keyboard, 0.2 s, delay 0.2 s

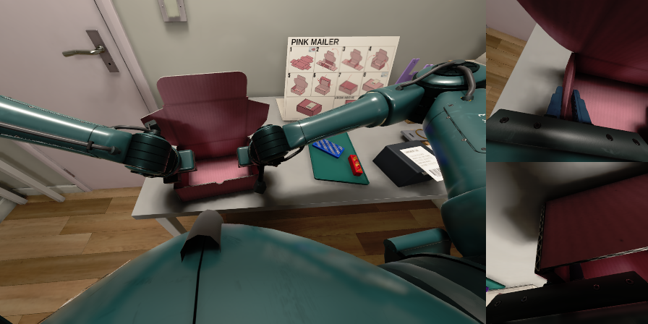R 29 395 344, -12 84 53, -98 -1 -20, 10. L -181 377 297, -10 85 52, 98 -1 20, 18. Base. Head -10 49. Camera 419, 0 76 65, 100 0 0

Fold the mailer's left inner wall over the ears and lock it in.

R> x1 L> x18
